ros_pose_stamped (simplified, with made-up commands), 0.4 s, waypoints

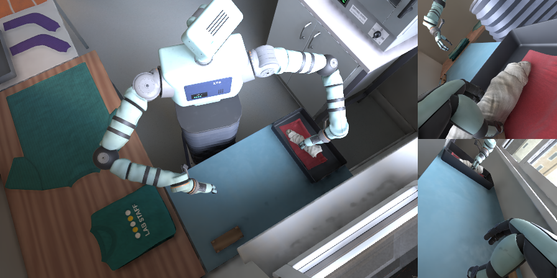R 432 -91 128, 0 0 -100, 34 94 0, 52, tips 13 7 104, 18 72 105, 4 72 106. L 306 452 34, 0 -1 -100, -16 99 -1, 26, tips 13 -16 105, 17 -61 105, 3 -49 106. Base. Camera 598 -80 1258, -33 4 -94, 21 98 -3
right_pose: {position: {x: 0.4315, y: -0.0911, z: 0.1276}, orientation: {x: -0.175, y: -0.985, z: 0.001, w: 0.000}}
right_gripper: {position: 0.0520}
right_thumb: {thumb_x: 0.0129, thumb_y: 0.0072, thumb_z: 0.1041}
right_index: {index_x: 0.0175, index_y: 0.0716, index_z: 0.1054}
right_middle: {middle_x: 0.0037, middle_y: 0.0720, middle_z: 0.1056}
left_pose: {position: {x: 0.3061, y: 0.4524, z: 0.0335}, orientation: {x: 0.080, y: -0.997, z: 0.006, w: 0.002}}
left_gripper: {position: 0.0260}
left_thumb: {thumb_x: 0.0128, thumb_y: -0.0164, thumb_z: 0.1049}
left_index: {index_x: 0.0173, index_y: -0.0613, index_z: 0.1054}
left_middle: {middle_x: 0.0031, middle_y: -0.0487, middle_z: 0.1062}
base: {forward: 0.0000, left: 0.0000, turn_left: 0.000}

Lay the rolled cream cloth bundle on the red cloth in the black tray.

right_pose: {position: {x: 0.4312, y: -0.0911, z: 0.1278}, orientation: {x: -0.175, y: -0.985, z: 0.000, w: 0.000}}
right_gripper: {position: 0.0517}
right_thumb: {thumb_x: 0.0128, thumb_y: 0.0070, thumb_z: 0.1041}
right_index: {index_x: 0.0175, index_y: 0.0721, index_z: 0.1055}
right_middle: {middle_x: 0.0037, middle_y: 0.0721, middle_z: 0.1056}
left_pose: {position: {x: 0.3036, y: 0.4598, z: 0.0202}, orientation: {x: 0.080, y: -0.997, z: 0.003, w: 0.001}}
left_gripper: {position: 0.0209}
left_thumb: {thumb_x: 0.0126, thumb_y: -0.0171, thumb_z: 0.1049}
left_index: {index_x: 0.0172, index_y: -0.0531, index_z: 0.1056}
left_middle: {middle_x: 0.0032, middle_y: -0.0477, middle_z: 0.1058}
base: {forward: 0.0000, left: -0.0002, turn_left: 0.000}
